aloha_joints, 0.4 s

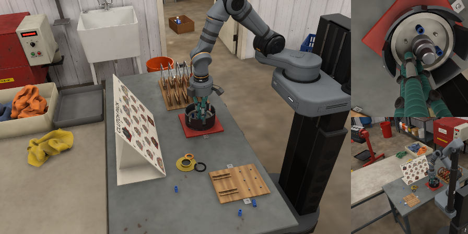R joints 49 -59 36 120 -7 28 3, 481 -62 948, -1 0 -100, -1 -100 0, 11. Torso joints 855. Base. Camera 771 960 1753, -13 -79 -60, -98 21 -6
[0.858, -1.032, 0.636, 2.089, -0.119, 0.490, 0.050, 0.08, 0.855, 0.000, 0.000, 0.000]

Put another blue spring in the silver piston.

[0.863, -1.037, 0.671, 2.093, -0.105, 0.443, 0.063, 0.06, 0.855, 0.000, 0.000, 0.000]
